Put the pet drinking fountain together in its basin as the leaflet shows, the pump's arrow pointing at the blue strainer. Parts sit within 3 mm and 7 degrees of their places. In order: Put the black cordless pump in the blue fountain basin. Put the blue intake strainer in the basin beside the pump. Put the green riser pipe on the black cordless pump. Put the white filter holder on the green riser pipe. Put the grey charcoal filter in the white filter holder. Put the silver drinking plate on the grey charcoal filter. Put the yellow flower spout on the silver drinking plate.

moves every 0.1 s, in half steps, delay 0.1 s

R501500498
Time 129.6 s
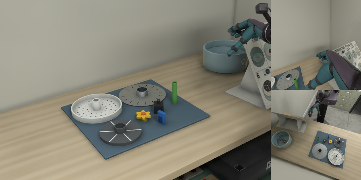C527 R572593507434564540526469591096t515488623i521606624m504606625r487607622l472604602e628488458

Rm500498500
Ri498500500m500481499r500489501l500498501
Ri496500500m500456485r500458494l502476507
R503498499i495500500m502444462r502436467l506446496
Rm502458456r503448447l507438468
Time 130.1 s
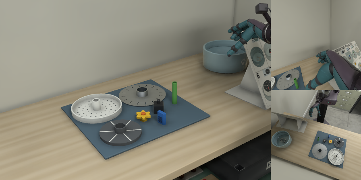C527 R572593507434564540526469591081t515488623i517606624m504562610r488564614l474578609e627488458

Ri498500500m502481468r502475456l504461454
Rl502488462
Rm500499494l500500484
Rt500501500i499499500m500500495r500501495l501501494
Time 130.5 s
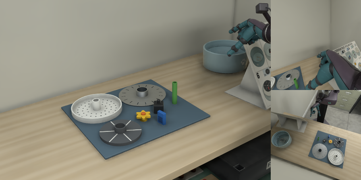C527 R573593507434564540526469591071t515488623i516605624m506543578r490539571l479539562e628488458

R490506502497494496500t500511501i499489501
R473518505495486491500t500514501
R456528508492474485500t500513501i500488501
R446536507490466480500t500513501i501487501m500500499r500500498l500500499
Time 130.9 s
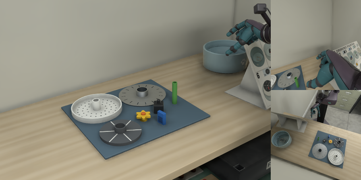C527 R570594507434566537521469593055t515499624i515595625m506543574r490540567l479539559e628488458

R443536508490462475500t499504500i500495500m501500500r500500499l500499500
R443536508489460472500t500517500i501485500m500500499r500500498l500500499
R446534507492460471500t500498500i500502500m500500501r500500501l500500501
R447532508493460470500
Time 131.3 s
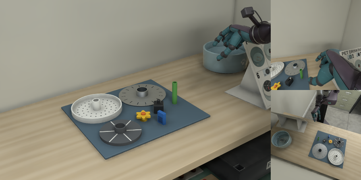C527 R561600508438576520499474596035t515512625i515582626m506544574r490540565l479539559e627489461

R452530508495460469500
R452528508497460470500
R453528506499458470500
R453528506501458471500
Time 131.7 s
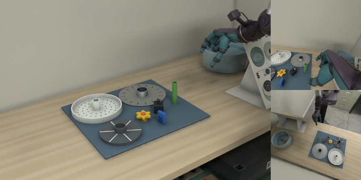C527 R554606509448585505474479594045t515505625i515588626m506544575r490540566l478539560e626490464

R454528507502458470500
R454528504503460470500
R454526504506460470500
R454526502508460470500
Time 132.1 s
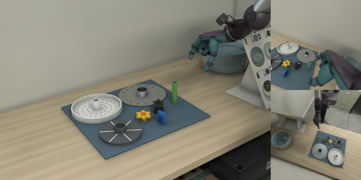C527 R547611510462593496451484586045t515505625i515588626m506544575r490540567l478539560e623493468

R454526502510460471500
R454526502511458472500
R454528502513460473500
R454528502515458474500
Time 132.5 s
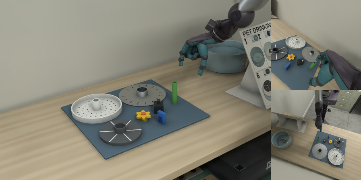C527 R539616510480598494430490570045t515505625i515588626m506544575r490540567l478539560e615496472

R454530502515460474500
R453530500517460475500
R453532500518460477500
R452532499519460478500
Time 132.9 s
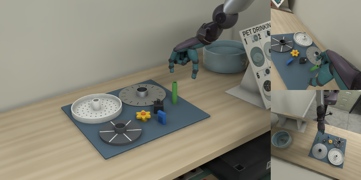C527 R533620511493600498417495555045t515505625i515588626m506544575r490540567l478539560e609499474

R453534500521460479500
R451536500523458480500
R449540500524458483500
R447542499526458484500
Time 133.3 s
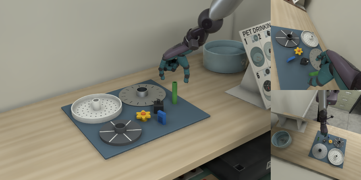C527 R525627512505599511406501533045t515505625i515588626m506544575r490540567l478539560e597504475

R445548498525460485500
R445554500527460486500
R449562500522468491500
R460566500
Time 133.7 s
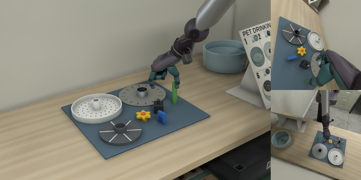C527 R516635512509596525401506513045t515505625i515588626m506544575r490540567l478539560e585510475

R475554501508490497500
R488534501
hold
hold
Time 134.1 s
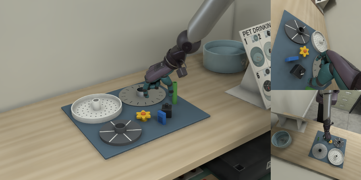C527 R513642513509595529401507509045t515505625i515588626m506544575r490540567l478539560e579516475

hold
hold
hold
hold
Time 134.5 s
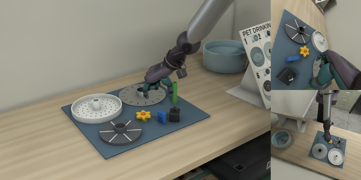C527 R513642513509595529401507509045t515505625i515588626m506544575r490540567l478539560e578516475

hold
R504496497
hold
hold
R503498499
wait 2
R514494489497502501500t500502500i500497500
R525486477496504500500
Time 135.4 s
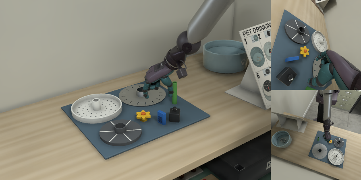C527 R513642513509595529401507509045t515505625i515588626m506544575r490540567l478539560e579515475

R541478462493508501500
R551474449490512502500t500502500i500497500
R560478440488516503500t500502500i500497500
R563488439486516502500i500497500
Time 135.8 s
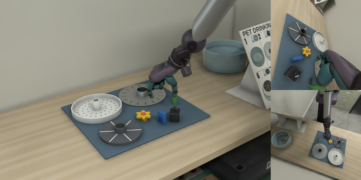C527 R519639507509596525401506513041t515507625i515584626m506544575r490540567l478539560e581509471

R550508453488514501500t500502500
R535524470t500503500
R516524486496504500500
Rt500503500
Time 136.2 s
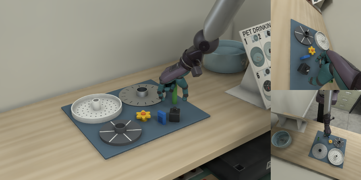C527 R525639500510598519402506519038t515509625i515582626m506544575r490540567l478539560e582507469

Ri500496500m500500499r500500499
Rt501514498i501484498m500500497r500500498l500500498
Rt500505499i500495499m500500499r500500499l501500500
Rt500498500i500505500m500500501
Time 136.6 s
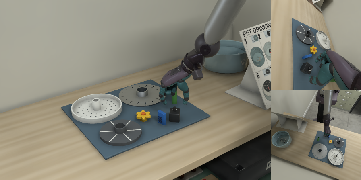C527 R526641499510598518402507520025t515518624i516573625m506544573r490540565l478539559e581508469

Ri499510501r500500501
hold
R503502499
R503514499
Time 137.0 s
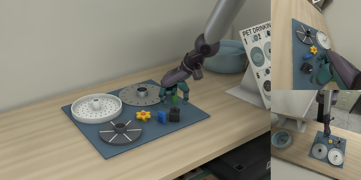C527 R526641499510598518402507519034t515513625i515581626m506544574r490540566l479539560e581508469

R503526499
R503524499
hold
hold
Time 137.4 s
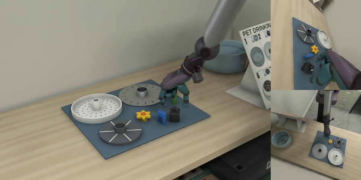C527 R526645499510598518402507519035t515512625i515581626m506544574r490540566l479539560e579511470

hold
R503502499t500503500i500499500
R503516499t500507500i500495500
R503530499
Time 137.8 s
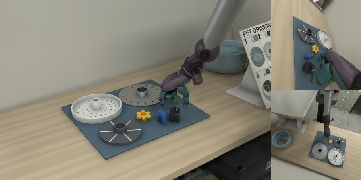C527 R526646499510598518402507519031t515515625i515580626m506544574r490540566l479539560e578511470

R503536499t500505500i500495500
R503534499t500504500i500494500
R503522499t500504500i500494500
Rt500504500i500494500
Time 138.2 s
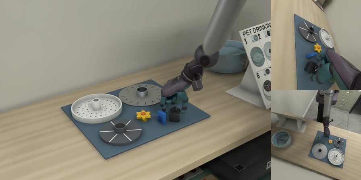C527 R526651499510598518402507520022t515521625i515573626m506544574r490540566l479539560e575515471

R503504499t500505500i500494500
Rt500501500i500498500
Rt501508498i501491498m500500499r500500499l500500499
Rt501515496i502484495m500500497r500500497l500500497
Rt502521494i503479493
Ri503480494m500500497r500500497
R503486499t502521494m500500497r500500497l501501498
